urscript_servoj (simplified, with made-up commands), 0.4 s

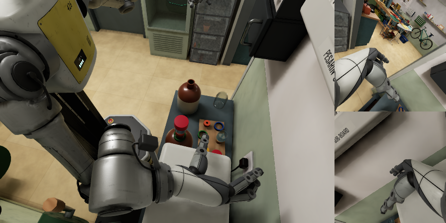R joints 14 24 25 143 38 -87 82, 555 -374 1129, 63 68 -37, 73 -69 -3, 104, tips 9 -10 133, 25 112 135, 7 113 135, -11 113 131. L joints 12 56 17 124 -121 73 -80, 573 315 1119, 52 -74 -43, -71 -65 26, 74, tips 9 10 133, 16 -112 134, 6 -47 85, -11 -44 74. Torso joints 727. Base. Camera 429 -480 1474, -2 53 -85, 100 0 -2
right: servoj([0.2375, 0.4183, 0.4428, 2.4903, 0.6599, -1.5255, 1.4265])
right: rq_move(0)
right: set_thumb([0.009, -0.010, 0.133])
right: set_index([0.025, 0.112, 0.135])
right: set_middle([0.007, 0.113, 0.135])
right: set_ring([-0.011, 0.113, 0.131])
left: servoj([0.2164, 0.9842, 0.2932, 2.1638, -2.1136, 1.2716, -1.3932])
left: rq_move(74)
left: set_thumb([0.009, 0.010, 0.133])
left: set_index([0.016, -0.112, 0.134])
left: set_middle([0.006, -0.047, 0.085])
left: set_ring([-0.011, -0.044, 0.074])
set_torso([0.727])
set_base([0.000, 0.000, 0.0000])

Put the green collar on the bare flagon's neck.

left: servoj([0.2004, 0.9440, 0.2798, 2.1894, -2.1547, 1.2032, -1.4157])
left: rq_move(104)
left: set_thumb([0.010, 0.001, 0.134])
left: set_index([0.016, -0.102, 0.135])
left: set_middle([0.006, -0.047, 0.081])
left: set_ring([-0.011, -0.044, 0.072])
